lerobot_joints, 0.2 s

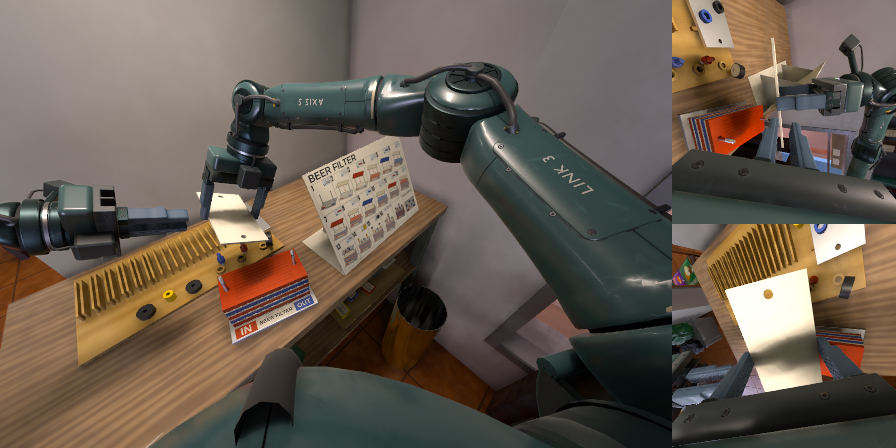R joints 106 1 -106 61 -46 68 27, 501 113 218, -14 44 -89, 38 -80 -46, 87. L joints 71 80 -70 121 -52 36 25, 444 180 256, 38 -83 -41, -15 -49 86, 17. Torso joints 419. Base. Camera 111 -18 504, 73 -16 -67, -21 -98 0
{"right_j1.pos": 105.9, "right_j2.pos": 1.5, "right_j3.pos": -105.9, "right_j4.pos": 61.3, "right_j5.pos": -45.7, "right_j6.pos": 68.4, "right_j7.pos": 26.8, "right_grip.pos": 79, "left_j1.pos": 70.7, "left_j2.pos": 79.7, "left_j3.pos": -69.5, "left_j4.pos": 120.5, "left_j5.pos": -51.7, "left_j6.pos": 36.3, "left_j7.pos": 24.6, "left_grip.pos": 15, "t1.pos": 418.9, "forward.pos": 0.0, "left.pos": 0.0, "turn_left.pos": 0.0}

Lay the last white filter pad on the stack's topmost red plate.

{"right_j1.pos": 106.0, "right_j2.pos": 1.0, "right_j3.pos": -105.9, "right_j4.pos": 62.2, "right_j5.pos": -47.1, "right_j6.pos": 70.7, "right_j7.pos": 18.8, "right_grip.pos": 72, "left_j1.pos": 66.4, "left_j2.pos": 80.1, "left_j3.pos": -66.7, "left_j4.pos": 117.8, "left_j5.pos": -41.3, "left_j6.pos": 38.6, "left_j7.pos": 4.6, "left_grip.pos": 52, "t1.pos": 418.6, "forward.pos": -0.1, "left.pos": 0.0, "turn_left.pos": 0.0}
